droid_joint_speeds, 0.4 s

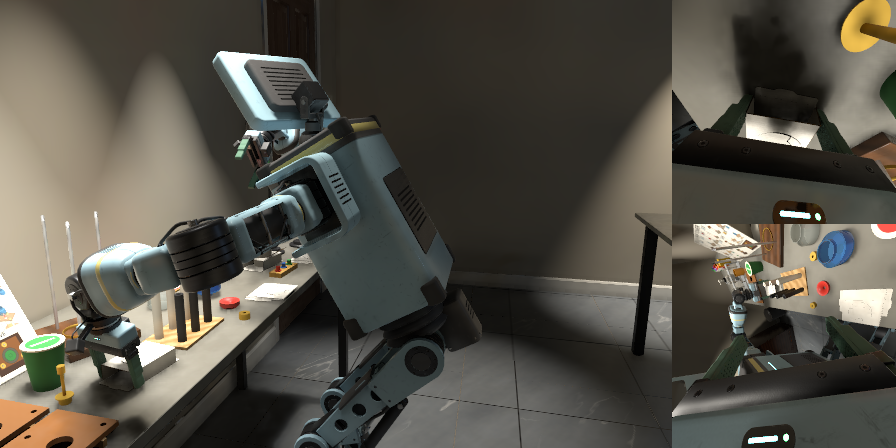R joints 119 65 -58 122 131 -69 62, 396 -155 355, 1 79 -61, 0 -61 -79, 110. L joints 93 89 -82 108 95 -70 97, 387 469 16, -2 -20 -98, 99 -16 1, 84. Torso joints 360. Base. Camera -306 1271 533, 28 -94 -21, -96 -28 -1

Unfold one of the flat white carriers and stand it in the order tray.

[0.00, 0.00, 0.00, 0.00, 0.00, 0.00, 0.00, 0.00, 0.04, 0.03, 0.07, 0.02, 0.06, -0.11, 0.02, 0.27, 0.000, 0.000, 0.000, 0.000]
